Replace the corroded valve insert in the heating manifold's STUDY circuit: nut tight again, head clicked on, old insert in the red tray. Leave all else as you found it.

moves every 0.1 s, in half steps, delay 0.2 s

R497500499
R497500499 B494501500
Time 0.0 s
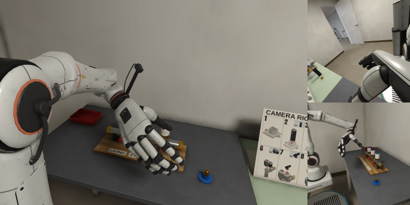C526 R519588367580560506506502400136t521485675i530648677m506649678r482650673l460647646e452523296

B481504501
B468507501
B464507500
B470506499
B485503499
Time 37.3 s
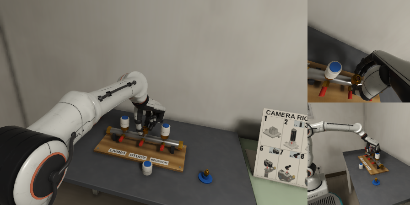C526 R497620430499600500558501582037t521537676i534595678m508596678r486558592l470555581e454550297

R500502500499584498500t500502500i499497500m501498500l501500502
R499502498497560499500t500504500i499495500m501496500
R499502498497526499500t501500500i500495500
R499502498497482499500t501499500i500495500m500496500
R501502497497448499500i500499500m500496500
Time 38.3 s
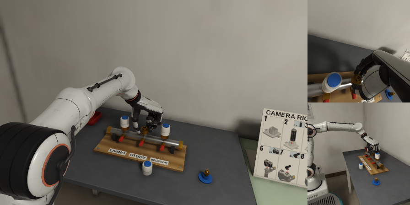C526 R497621431500600498574501567029t522540676i534591678m509590677r486557593l470556584e453551301

R503498497503444501500i496476492m499480492r500500496
R503498497503448501500r500501496l500501497
R503498497503448501500t503541484m500481492r500501496l500501497
R503500497501446502500t502538486i497478492m500482492r500501496l500501497
R503500497501442502500t502536487i497479493m500484493r500501496l500501497
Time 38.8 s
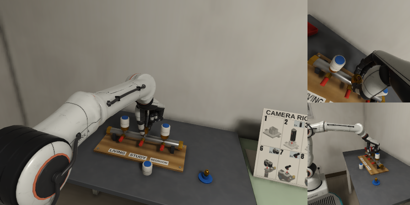C526 R497620431501600499525501597026t522542676i534590678m508589677r486557586l470557577e456550298

R503500497501440502500t502534488i497480493r500501497l500501497
R503500497501436502500t501532489i497481494m500485494r499501497
R501500497498432501500t501531490m500486494r499502498
R501502497498428501500t501530490i497482494
R502502495498424501500r500502499
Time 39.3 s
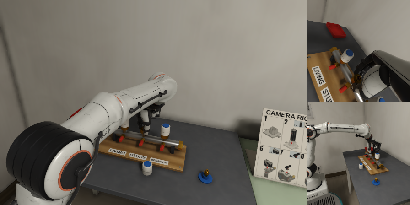C526 R497620431501600500468500595027t522542676i534590678m508589677r486559581l469559573e463553306

R502502495497424503500t502530490i496483494m500487494
R502502495496428501500t502531490i496482494m500486494
R502502495496434501500t502526492i497485495m500488495
R500502496496454501500t500510497i499494498m500495498
R500504496494478502500t500499500i501500500m499500500
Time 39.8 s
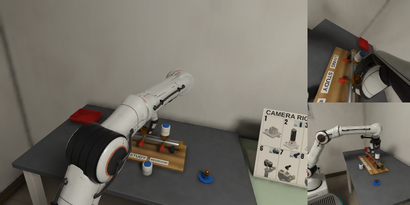C526 R497620431501600502414500552027t522542676i534590678m509590677r486561580l469559572e475565325

R500502496496510501500t500498500i500501500m500501500
R500502496498540501500t500498500i500501500m500501500
R500500494500560500500t500498500i500501500m500502500
R500500496500572500500t500497500i500502500m500502500
R500500496502578499500i500502499m500502499
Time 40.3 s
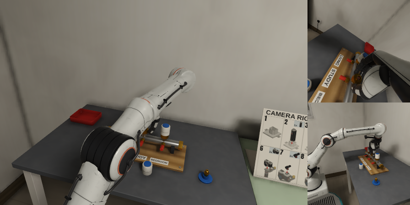C526 R497620431500600500410500545032t522539676i535593679m509593678r486561580l469559572e477569329

R500500496504580499500t500499500i500502499m500501499
R499498496506578498500
R499496496506572498500
R499496496504566499500r500499502l500499502
R497498497504562499500i499500500l499499502
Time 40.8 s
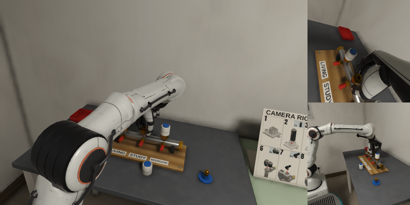C526 R497620431500600498462501593037t521537676i535596678m509595677r486561580l469559572e465555309

R497498499504558499500r501497508l500497507
R497498499503556497500m500500501r500498506l500499505
R499500498501554497500l502498508
R499500496502554499500r499500503l502499506
R499500498502554499500r500500503l502498504
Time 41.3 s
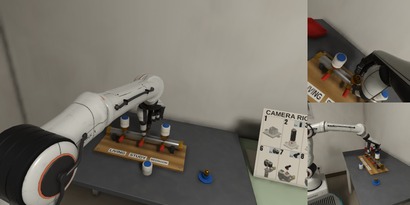C526 R497620431499600499520501598037t521537676i534596678m509595677r487558586l468556578e456550298

R497500499499556498500r500500503l501500502
R497500499499562498500r500500503l500500501
R499500498499570498500r500500503
R499500498499580498500r500500503
R500502500499582498500t500502501i500498501m500496500
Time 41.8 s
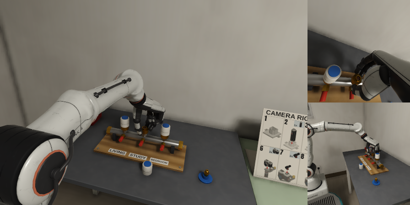C526 R497620430499600500568501573037t521537676i534596678m509595678r486558591l470555584e453550298

R500502500497558499500t500508501i500492501m500495500
R499502498497528499500t500501500i500495500m500495500
R501502497497510499500t500498500i500493500m500495500
R501502497t501512497i499495498m500495498r500500499
Rt503530492i498488496m500489495r500500496l501501497
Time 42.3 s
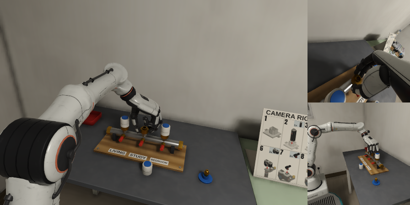C526 R497620431500600501597500525031t521539678i534591679m509592678r486558594l470555584e453554311

Rt505545483i497482493m499483491l501501496
Rt505544483i497480493m499481491r500500496
Rr500500496l501501496
R503500497500482500500t504541485r500500496
R503500497500454500500t504539485m500482492r500501496l501501497
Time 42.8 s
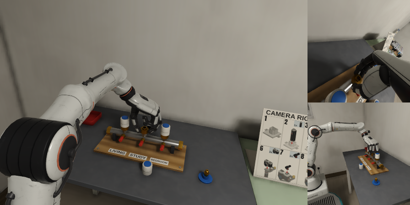C526 R497620431500600499597500524027t521542676i534590678m508590677r486557590l470556581e453554311

R503500497500434500500t504536487i496482494m500483493r499501496l500501497
R503500497502426499500t504534488i497484495m500485494r499501496l500501497
R500500496502426499500t503532489i497485495m499486494r499501496l500501497
R502500495502432499500t503531490r500501497l500501497
R503500497503438501500t503529491i497485496m499486495
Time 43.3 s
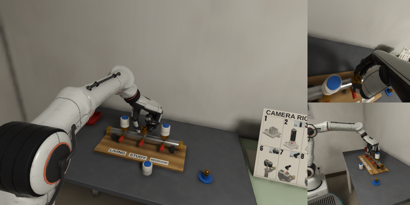C526 R497620431500600498577501563027t521541677i534590678m509590678r486558583l470558576e453551302

R503500497503444501500m500487495r500502498l500501498
R503500497503446501500i497486496
R503502497503446501500t502528491r499502499
R503502497503446501500
R503502497501444502500m499488495
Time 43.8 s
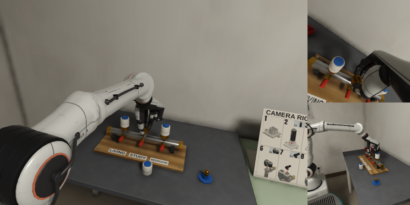C526 R497620431501600499529501596027t522541677i534590678m509590678r486560580l469560572e455550298

R503502497501442502500
R503502497500438500500t502529491i498485495m499487494
R503504497498434501500
R503504497498428501500t502530490i498484495m500486494
R503504497498424501500t502531490i497484495
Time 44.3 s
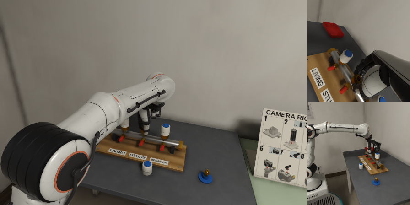C526 R497620431501600500474500597027t522541677i534590678m508590678r485561580l469560572e462553304

R503504497496422501500t502532489m500485494
R502504495496424501500
R502504495496430501500
R500504496496446501500t501516496i499492498m500492497
R500506496496468501500t501500500i500499500m500499500
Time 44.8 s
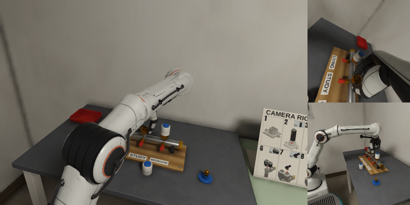C526 R497620431501600501417500556027t521542677i534590678m508590678r485561580l469560572e474564323

R500506496496496501500t501499500i500501500m500501500
R500504496498530501500t500498500i500502500m500501500
R500504496498554501500t500498500i500502500m500502500
R500500496500566500500t500497500i500502500m500502500
R500500496502574499500t500497500i500503500m500503499
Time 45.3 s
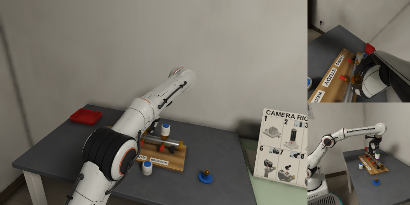C526 R497620431500600500409500541031t521540677i535592679m508592678r485561580l469560572e478570330

R500498496504578499500i499503500
R500498496506580498500i500502500r501500500l499500500
R499498496506576498500r501499502l499499502
R499498496506568498500i500499500r501500505
R499498498504562499500t500501500r500498505l501498504
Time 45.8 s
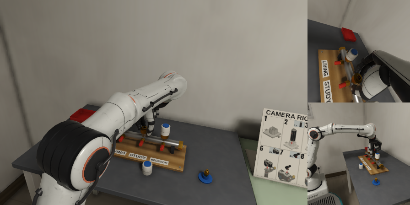C526 R497620431499600498457502590038t521536677i534597679m508596678r486561580l468560572e466555310

R497496499504558499500r500495506l502497508
R497498499503556497500r500496506l502499505
R499498498503556497500r500498505l501500502
R499498498501554497500l501500502
R499500498501554497500r500500503l500500502
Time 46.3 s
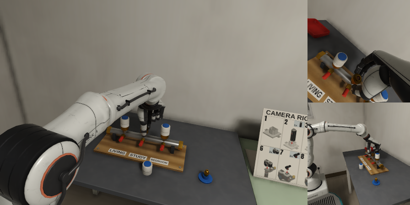C526 R497620431499600499515501599037t521537677i534596679m508596678r486556587l469556580e457551299

R497500499501558497500
R497500499499562498500r499500502l500500503
R499500498500566500500r499501502
R499500498499576498500
R499500498499586498500t500502500i499496500m501499501l501499501
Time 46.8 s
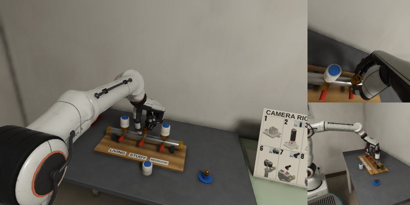C526 R497620430499600500566501576037t521537677i534596679m508596678r486556592l469557582e453550298

R500502500499564498500t500505500i499493500m501496501
R500502500497532499500t500501500i500493499
R499502498497490499500i500495500m500494500
R501502497497452499500t501506499i500496499m500497499
R500500496497434499500t502523494i498488497m499490496r500501497l500500498
